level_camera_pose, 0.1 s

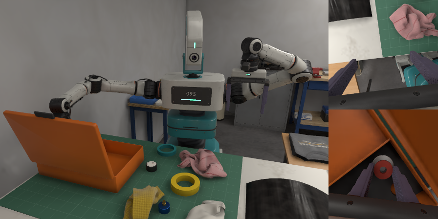R -426 574 906, 4 100 -8, -90 0 -43, 44. L 335 348 947, 0 100 1, -95 0 32, 126. Base. Camera 629, 0 34 94, 100 1 0
R394643476504600492410500457044 L584587487500600501405500532126 B500500500

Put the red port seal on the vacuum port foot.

R394645477504600492410500457041
